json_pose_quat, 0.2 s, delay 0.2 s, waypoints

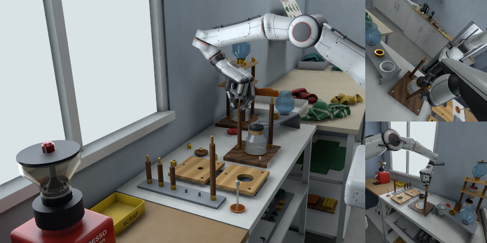R 629 -168 210, 0 -1 -100, -100 -10 0, 9, tips 21 50 177, 35 80 179, 9 80 178, -14 61 79, -31 59 72. Base. Camera 121 1099 593, 50 -81 -31, -86 -51 -5
{"arm": {"position": [0.629, -0.168, 0.210], "rotation": [0.001, 0.741, -0.672, 0.002], "gripper": 0.009, "thumb": [0.021, 0.050, 0.177], "index": [0.035, 0.080, 0.179], "middle": [0.009, 0.080, 0.178], "ring": [-0.014, 0.061, 0.079], "little": [-0.031, 0.059, 0.072]}, "base": [0.000, 0.000, 0.000]}

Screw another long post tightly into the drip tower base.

{"arm": {"position": [0.630, -0.168, 0.210], "rotation": [0.002, 0.758, -0.652, 0.002], "gripper": 0.012, "thumb": [0.021, 0.048, 0.177], "index": [0.035, 0.081, 0.179], "middle": [0.009, 0.083, 0.178], "ring": [-0.014, 0.062, 0.079]}}
